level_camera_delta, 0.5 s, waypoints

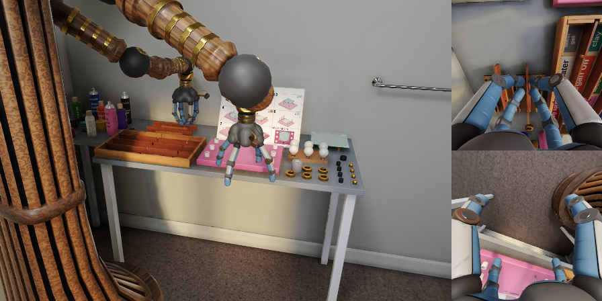R 75 558 1108, 0 100 0, -84 0 55, 195, tips 0 -110 179, 109 0 179, 0 109 179, -109 0 179. L -193 573 1661, -4 100 0, 50 2 -86, 20, tips 0 20 179, 20 0 178, 0 -20 179, -20 0 179. Base. Camera 653, 1 40 92, 100 -2 0

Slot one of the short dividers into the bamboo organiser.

R500500500500500500500t500500500 L497545499500500500499t500500500i500500500m500500500r500500499 B500500500
